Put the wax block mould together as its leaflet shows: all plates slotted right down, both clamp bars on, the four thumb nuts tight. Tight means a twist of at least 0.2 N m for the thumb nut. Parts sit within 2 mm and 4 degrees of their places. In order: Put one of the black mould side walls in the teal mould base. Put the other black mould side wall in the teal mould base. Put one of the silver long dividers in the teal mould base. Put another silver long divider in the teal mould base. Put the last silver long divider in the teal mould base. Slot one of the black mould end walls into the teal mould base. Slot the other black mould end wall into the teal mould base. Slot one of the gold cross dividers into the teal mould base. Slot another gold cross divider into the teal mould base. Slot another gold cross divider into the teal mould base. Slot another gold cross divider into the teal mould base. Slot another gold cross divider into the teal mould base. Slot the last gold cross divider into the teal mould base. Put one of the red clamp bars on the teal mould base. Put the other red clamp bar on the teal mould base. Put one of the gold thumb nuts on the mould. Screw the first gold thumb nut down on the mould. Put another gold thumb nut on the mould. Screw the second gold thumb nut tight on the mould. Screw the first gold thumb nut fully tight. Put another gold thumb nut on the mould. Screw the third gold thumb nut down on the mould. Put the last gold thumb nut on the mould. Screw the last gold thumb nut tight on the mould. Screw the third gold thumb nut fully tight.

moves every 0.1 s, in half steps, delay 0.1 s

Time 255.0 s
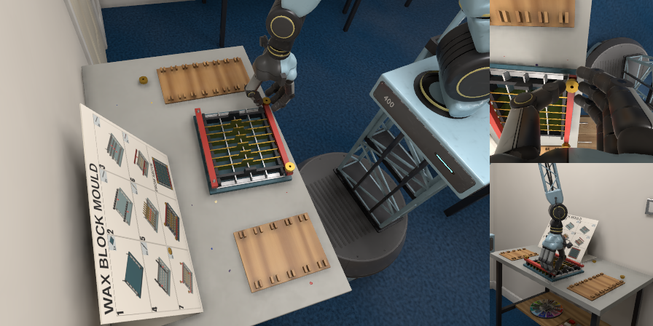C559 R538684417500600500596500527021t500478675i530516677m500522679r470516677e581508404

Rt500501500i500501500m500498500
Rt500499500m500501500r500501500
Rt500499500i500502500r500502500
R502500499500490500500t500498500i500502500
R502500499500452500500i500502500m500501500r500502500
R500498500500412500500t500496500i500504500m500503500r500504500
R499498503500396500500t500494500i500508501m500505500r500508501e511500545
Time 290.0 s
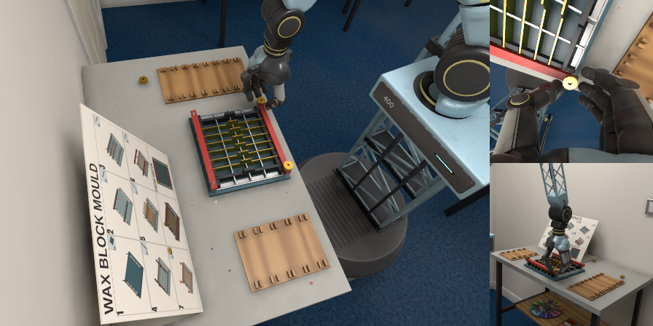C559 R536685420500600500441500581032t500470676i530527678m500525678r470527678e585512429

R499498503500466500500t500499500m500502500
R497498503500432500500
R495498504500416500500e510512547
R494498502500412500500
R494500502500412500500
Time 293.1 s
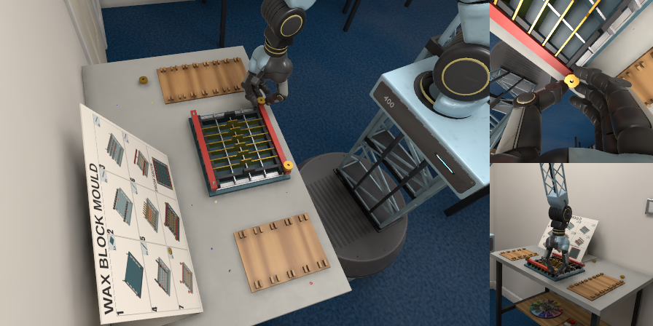C559 R537685421500600500421500561008t500483674i530513676m500515677r470508674e586512434

R494500494500540500500t500511496r500501501
R492500496500524500500t500509496i500497499m500495498r500502501
Rm500496498
R491500499501506502500t500508496r500502500
hold
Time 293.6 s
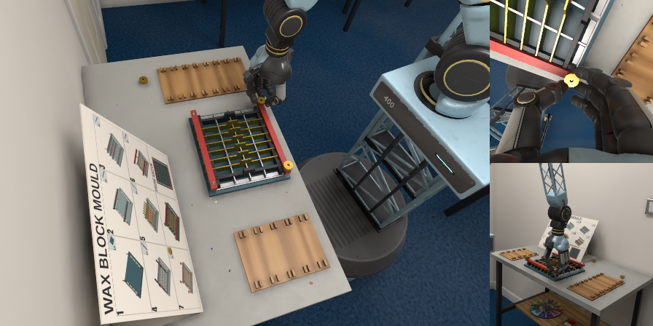C559 R537685420500600500440500580010t500483675i530514677m500515677r470510676e585511430

hold
Rt500511496i500496498m500494498r500499500
Rt500512495
Ri500496498
hold
Ri500495498
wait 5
Rt500506498i500498499m500497499
Rt500501500i500499500m500499500
Rt500499500i500501500m500501500r500501500
R491500499
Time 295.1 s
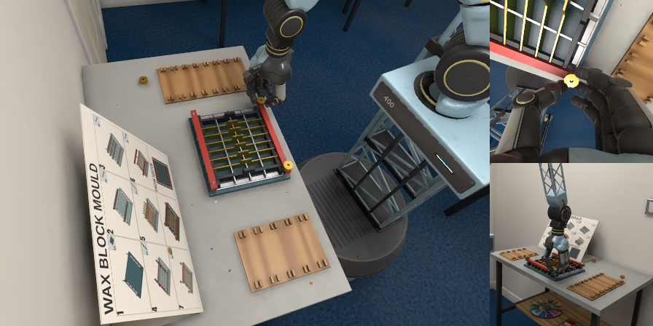C559 R537685420500600500441500580012t500481675i530513676m500516677r470510675e585511429

R493500498500502500500t500500499i500502500m500501500r500502500
Ri500502500m500501500r500502500
Rt500498499i500506500m500506500r500506500
Rt500492500i500511501m500511500r500513502
Rt500489500i500512501m500511500r500515502
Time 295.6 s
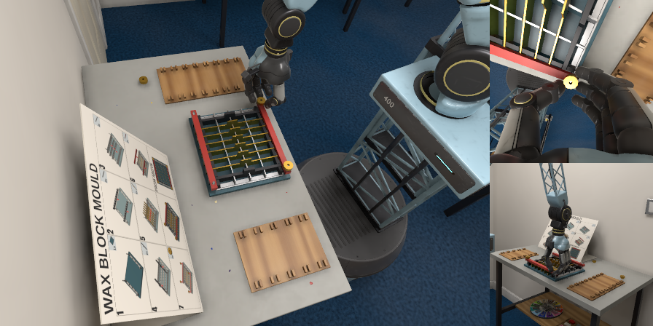C559 R536685420500600500441500581019t500477675i530516676m500519677r470513675e585511429

Rt500489500i500509501
Rt500496500i500505501r500507501
hold
R500496500m500499501r500501501
R501480497t500500501m500500501
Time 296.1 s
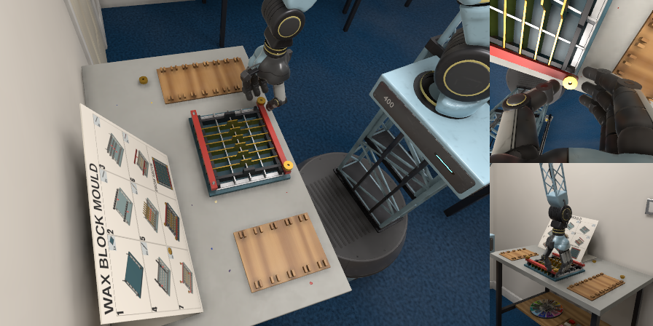C559 R536685420500600500441500581040t500467675i530528678m500530678r470529678e585511429

R504466492500496500500t500504500i500498500m500498500r500497500
R507464483500470500500t500502500i500500501m500499500r500499500e535482505
R506472475500442500500t500503499i500498500m500498499r500499499e529490516
R507484466500420500500t500501500i500501500m500500499r500501500e519498519
R509492459499408498500m500501500
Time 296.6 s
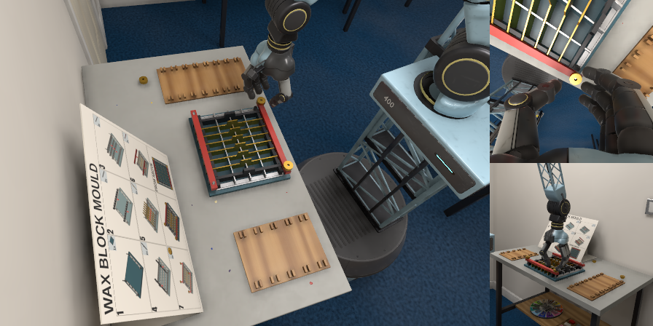C559 R537678417500600500425500567036t500469675i530528678m500528678r470527678e592508429

R512498456499402498500i500501500m500501500
R512500454498402501500
R513500453498402501500e495512527
R513500453499402498500e492514532
R512502454499402498500e490518531
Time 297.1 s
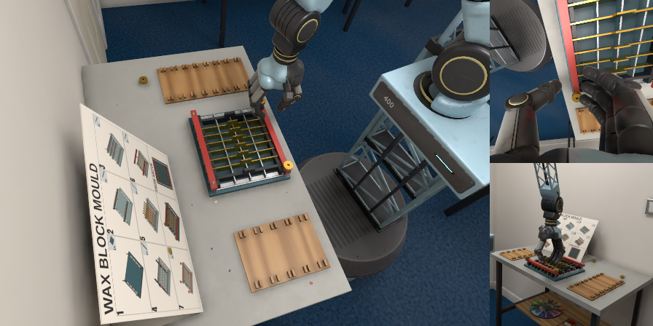C559 R540677404500600500401500483036t500470676i530529678m500529678r470528678e593509434

R511500452498402501500e488518527
R513500451498402501500e485520530
R513500453500402500500e481524530
R512502454499402498500
R512500454499402498500
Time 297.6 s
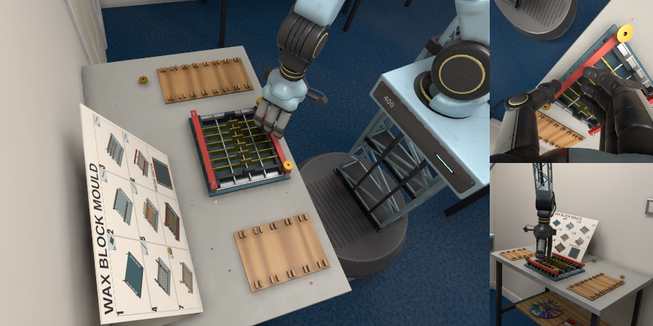C559 R543677392500600500454500411036t500470676i530529678m500529678r470528678e589514442

R513500453498402501500e472532529
R513500451498402501500e470536529
R512500454500402500500e467538526
R512500454500402500500e464540523
R513500451499402498500e460540520
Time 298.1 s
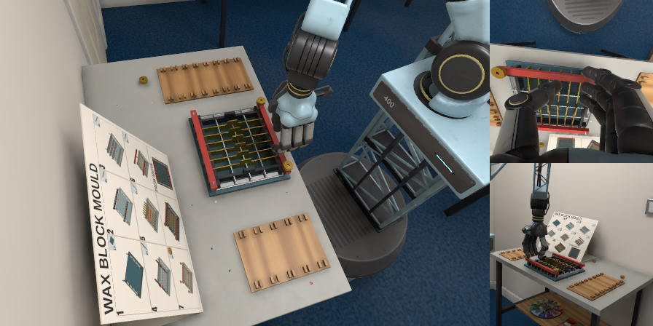C559 R546677379500600501544501410036t500470676i530529678m500529678r470528678e581523449

R513500453499402498500e459542516
R512502454498404501500e460542512
R510500456498408501500e460540507
R509500465500422500500e466536505
R506502475500440500500e474528505
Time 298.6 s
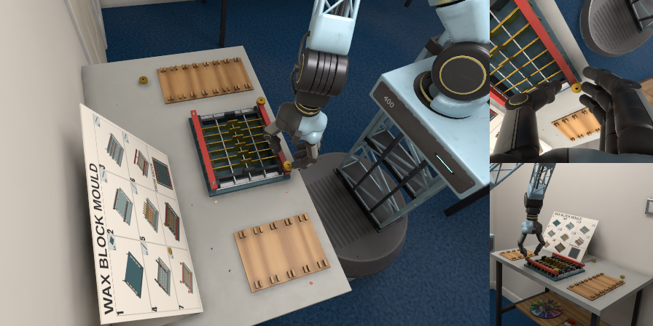C559 R550677367500600500598500479036t500470676i530529678m500529678r470528678e570534453

R504502486500462500500
R504502492499480498500
R502504493
R502504493
R501504496
